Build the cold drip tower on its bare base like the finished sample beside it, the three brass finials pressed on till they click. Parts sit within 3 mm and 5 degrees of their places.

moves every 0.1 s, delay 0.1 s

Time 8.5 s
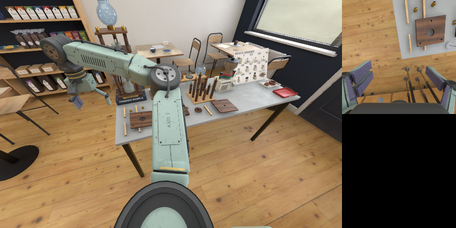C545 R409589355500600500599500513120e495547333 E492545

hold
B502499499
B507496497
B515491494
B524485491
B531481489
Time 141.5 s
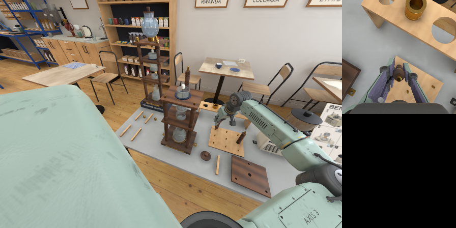C542 R576628381495594534599500515020e598576271 E548542

R481452487499493500500
R479450486499492500500e499476496
R478451485500492500500e498475497
R478450485500491501500e498476495
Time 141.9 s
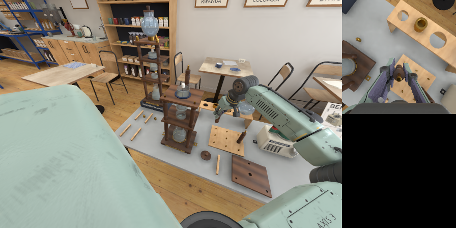C542 R569607376492594533597499525020e598565269 E548542

R479451485500491501500
R479450486500492500500
R479450485499492500500e494477501
R478450485499491500500e493476501
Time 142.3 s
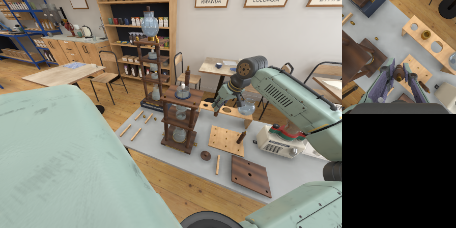C542 R560587369488594533593499536020e596556269 E548542

R478450485500491501500e492476502
R477452485500491501500e492479502
R475452484500490500500e490478504
R472454483500489500500e490479504
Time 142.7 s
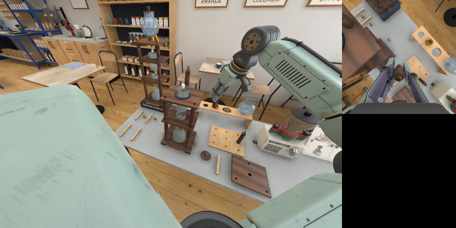C542 R551566363483594531588500548020e592546269 E548542

R470458483500489500500
R465461486500488500500
R460465490499486500500
R456467495499485500500e480481522
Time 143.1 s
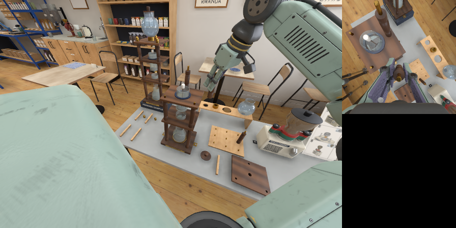C542 R538549357479594528579499562020e587539274 E548542

R452470498500484500500e477481524
R450478500500484501500e476486526
R447486501500483501500e476491528
R447499502500483500500e478497528
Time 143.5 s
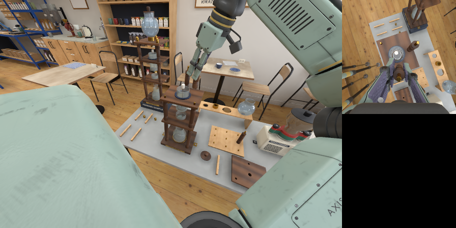C542 R517538356473594521562500578020e577532285 E548542

R447509502500483500500e481502527
R453514502500484501500e484506525
R463514502500488501500
R477510501501493501500
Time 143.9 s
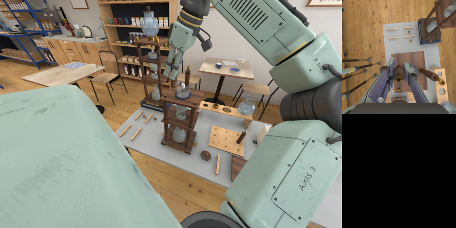C542 R499541356470594515545500589020e571533293 E548542

R489505500501496500500
hold
R499500500
hold
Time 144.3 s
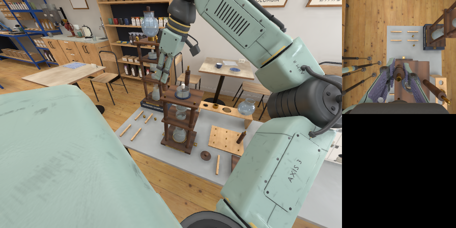C542 R492544357468594513538500593020e569534297 E548542

hold
hold
R499506500
R498512501
R498515501
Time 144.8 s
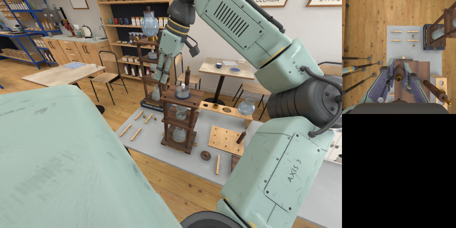C542 R492546357468594514538499592020e569535297 E548542

R499514501
R500512500
R501510500
R500509500e504502497
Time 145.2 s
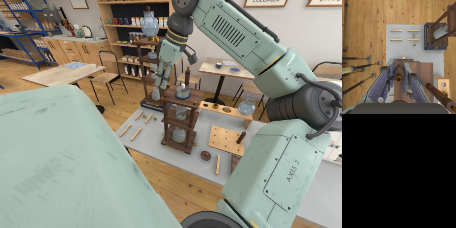C542 R492551357468594514538500592020e571538298 E548542

R500508500
R500505500
hold
hold
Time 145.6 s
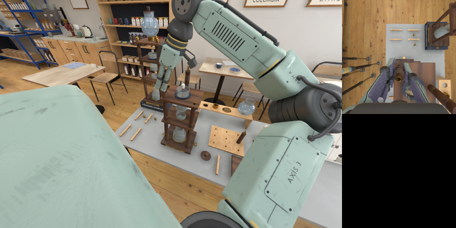C542 R492553357468594514538500592020e572539297 E548542

R500501500500500500516
hold
hold
hold
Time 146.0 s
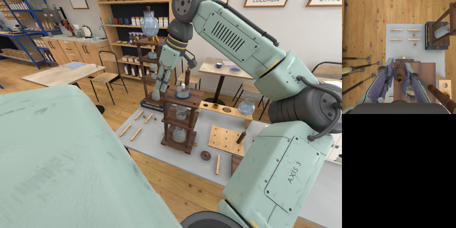C542 R492553357468594513538500592031e572539297 E548542

hold
hold
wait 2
R511493496
R523487491500500500509
